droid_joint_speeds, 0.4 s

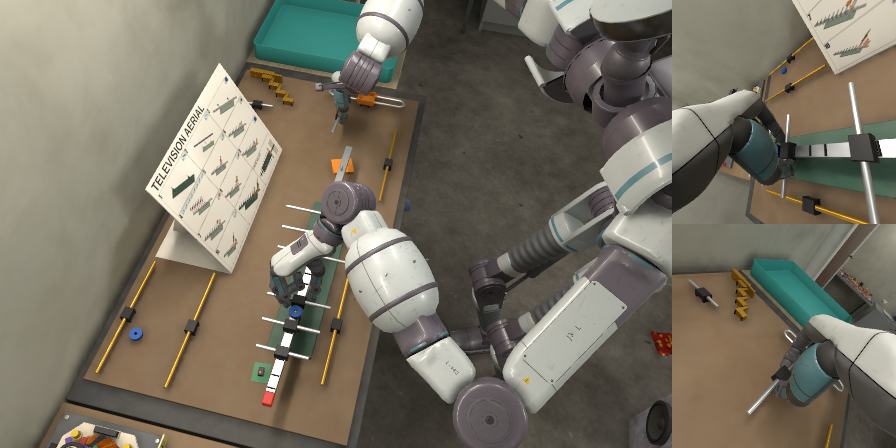R joints 117 73 -116 126 56 -102 148, 519 -456 83, 0 0 -100, -2 -100 0, 13, tips 20 34 153, 24 78 154, 9 56 79. L joints 76 34 -63 114 19 -109 58, 692 132 103, -6 34 -94, -99 -16 0, 19, tips 22 -30 152, 23 -83 154, 9 -56 78. Torso joints 466. Base. Camera 730 688 1119, -11 -59 -80, -99 13 5

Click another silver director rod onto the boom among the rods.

[0.10, -0.29, 0.07, 0.19, -0.03, -0.04, -0.25, 1.00, 0.002, 0.003, -0.001, 0.000, 0.000, 0.000, 0.000, 0.000, 0.000, 0.11, -0.05, 0.19, -0.10, 0.13, -0.17, 0.13, 0.73, 0.001, 0.024, 0.003, -0.003, -0.029, 0.001, 0.000, 0.006, 0.024, 0.001, 0.000, 0.000, 0.000]
